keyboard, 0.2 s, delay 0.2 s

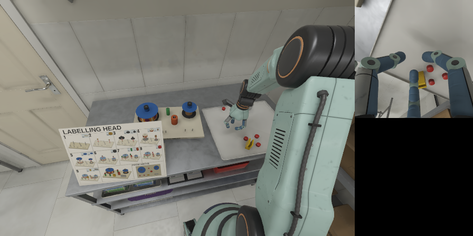R 309 614 471, -1 100 0, 97 0 24, 34, tips 0 -25 147, 22 12 146, -22 13 146. Base. Head -12 50. Camera 1564, 0 76 65, 100 0 0

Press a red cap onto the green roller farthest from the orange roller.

> d33 f17 s9 q4
